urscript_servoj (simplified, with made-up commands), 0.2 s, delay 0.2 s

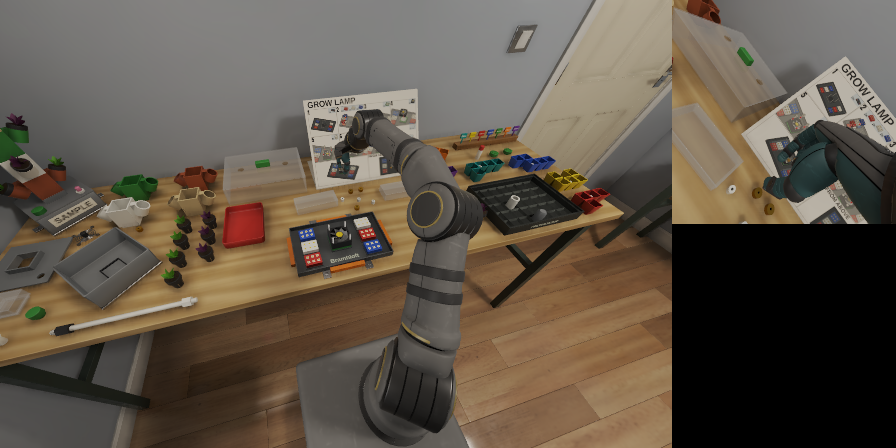R joints 36 44 47 63 -26 47 -7, 649 -58 137, 0 0 -100, 98 18 0, 14, tips 13 21 104, 13 58 105, 5 36 62. Torso joints 453. Base. Camera 16 137 604, 65 -18 -74, -26 -96 0
servoj([0.6307, 0.7652, 0.8148, 1.1017, -0.4551, 0.8290, -0.1306])
rq_move(211)
set_thumb([0.013, 0.021, 0.104])
set_index([0.013, 0.058, 0.105])
set_middle([0.005, 0.036, 0.062])
set_torso([0.453])
set_base([0.000, 0.000, 0.0000])

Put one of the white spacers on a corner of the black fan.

servoj([0.6474, 0.7780, 0.7957, 1.1847, -0.4631, 0.7386, -0.1232])
rq_move(210)
set_index([0.013, 0.057, 0.105])
set_middle([0.005, 0.037, 0.062])
set_base([0.000, 0.000, 0.0001])
